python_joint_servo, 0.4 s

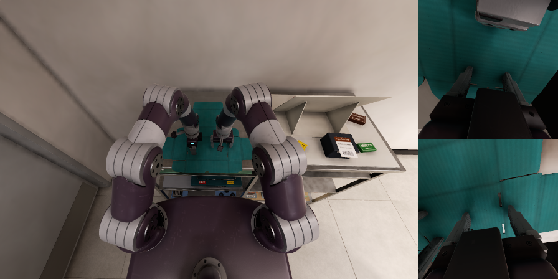R joints -17 49 19 90 -3 20 21, 473 -66 16, 6 0 -100, -2 -100 0, 85. L joints -15 45 26 85 0 24 -76, 464 81 15, 0 0 -100, -100 2 0, 70. Torso joints 818. Base. Head 0 57. Camera 13 0 781, 54 0 -84, 0 -100 0
right.servo_j([-0.299, 0.850, 0.324, 1.569, -0.057, 0.341, 0.368])
right.gripper.move(0.085)
left.servo_j([-0.261, 0.788, 0.454, 1.477, -0.001, 0.422, -1.331])
left.gripper.move(0.070)
torso.move(0.818)
base.move(0.000, 0.000, 0.000)
head.move(0.000, 0.994)

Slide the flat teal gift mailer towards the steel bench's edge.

right.servo_j([-0.300, 0.852, 0.333, 1.578, -0.045, 0.338, 0.359])
left.servo_j([-0.263, 0.785, 0.468, 1.492, 0.005, 0.404, -1.332])
torso.move(0.817)
